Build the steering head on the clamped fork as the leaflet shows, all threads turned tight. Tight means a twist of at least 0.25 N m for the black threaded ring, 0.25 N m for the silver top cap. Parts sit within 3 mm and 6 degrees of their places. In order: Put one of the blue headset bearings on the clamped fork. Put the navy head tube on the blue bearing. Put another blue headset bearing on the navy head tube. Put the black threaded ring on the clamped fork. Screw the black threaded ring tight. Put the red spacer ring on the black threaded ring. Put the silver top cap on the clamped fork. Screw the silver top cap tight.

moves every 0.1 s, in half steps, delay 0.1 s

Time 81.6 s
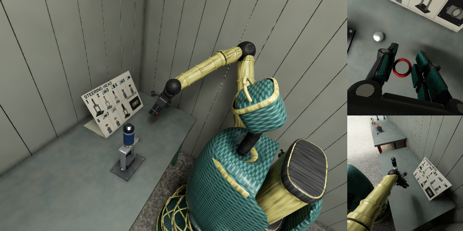C541 R501671448465593512532500595039e620571495

R465430426498484501500
R464432422498484501500
R464434422500484500500
R465434419500484500500
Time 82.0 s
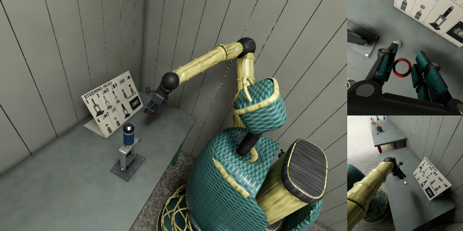C541 R494655432464593507520500598039e613564488

R464436418498484501500
R465440419498484501500
R464442418498484501500
R463442416500484500500
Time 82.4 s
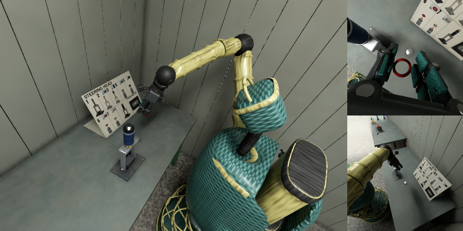C541 R486641414464593503508500600039e604559480

R460448415500484500500
R460454413498484501500
R460464415498484501500
R464476418501486502500
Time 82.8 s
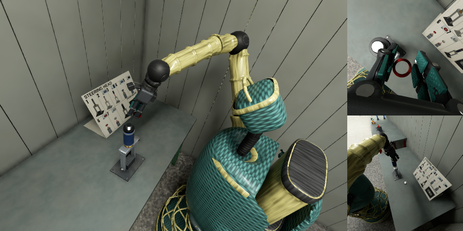C541 R478630395464593499496500600039e592556470

R474500440501492502500
R484518463
R493516488
hold
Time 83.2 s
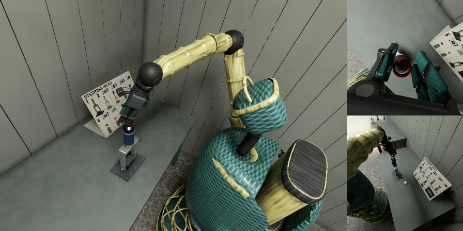C541 R472629381464593497489499599039e582555463

R502500499
hold
hold
hold
